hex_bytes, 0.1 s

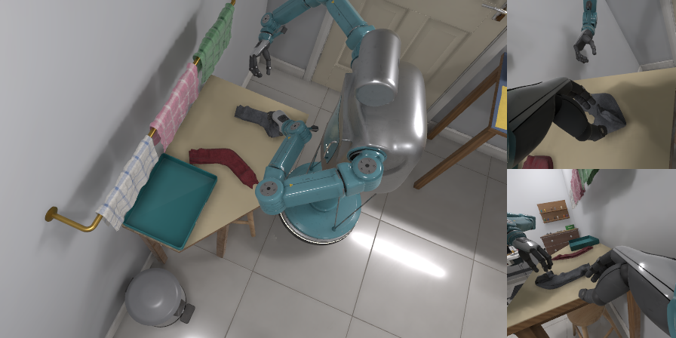R 172 1334 1031, 32 55 -77, -87 -16 -47, 26, tips 15 26 124, 21 67 125, 4 67 125. L 226 1356 784, -6 99 14, 50 15 -85, 48, tips 15 -15 124, 21 -78 125, 4 -78 125. Base. Camera 2213, 9 91 40, 100 -10 0

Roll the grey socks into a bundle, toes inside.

800800800800800800B9B80080080080080080080080080080B82E83683080A8657FA800800800800800800800800800800800800
